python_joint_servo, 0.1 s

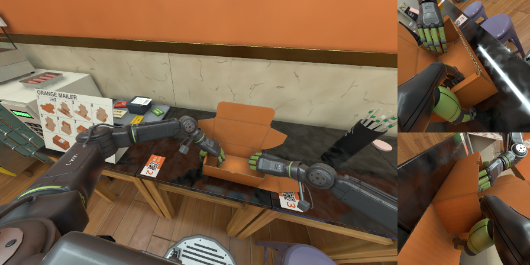R joints 51 63 -73 111 91 -26 -67, 467 -159 26, 53 16 -83, -1 98 18, 35, tips 16 18 124, 21 68 125, 4 68 125, -12 68 122, -27 70 109. L joints 69 35 -83 92 98 -56 -44, 453 46 17, 0 -2 -100, 3 100 -2, 55, tips 15 -12 124, 21 -82 125, 4 -82 125, -13 -82 122, -28 -84 109. Torso joints 337. Base. Camera 99 20 550, 70 17 -70, 23 -97 0
right.servo_j([0.893, 1.095, -1.271, 1.933, 1.592, -0.453, -1.175])
right.gripper.move(0.035)
right.move_thumb(0.016, 0.018, 0.124)
right.move_index(0.021, 0.068, 0.125)
right.move_middle(0.004, 0.068, 0.125)
right.move_ring(-0.012, 0.068, 0.122)
right.move_little(-0.027, 0.070, 0.109)
left.servo_j([1.203, 0.611, -1.447, 1.598, 1.715, -0.973, -0.774])
left.gripper.move(0.055)
left.move_thumb(0.015, -0.012, 0.124)
left.move_index(0.021, -0.082, 0.125)
left.move_middle(0.004, -0.082, 0.125)
left.move_ring(-0.013, -0.082, 0.122)
left.move_little(-0.028, -0.084, 0.109)
torso.move(0.337)
base.move(0.000, 0.000, 0.000)

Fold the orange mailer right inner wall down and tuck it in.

right.servo_j([0.973, 1.153, -1.205, 1.971, 1.740, -0.618, -1.139])
right.gripper.move(0.041)
right.move_thumb(0.017, 0.017, 0.125)
right.move_index(0.021, 0.069, 0.125)
right.move_middle(0.004, 0.069, 0.125)
right.move_ring(-0.012, 0.069, 0.122)
right.move_little(-0.027, 0.071, 0.109)
left.servo_j([1.199, 0.601, -1.462, 1.589, 1.694, -0.970, -0.765])
left.gripper.move(0.057)
left.move_thumb(0.015, -0.012, 0.125)
left.move_index(0.020, -0.084, 0.126)
left.move_middle(0.003, -0.085, 0.126)
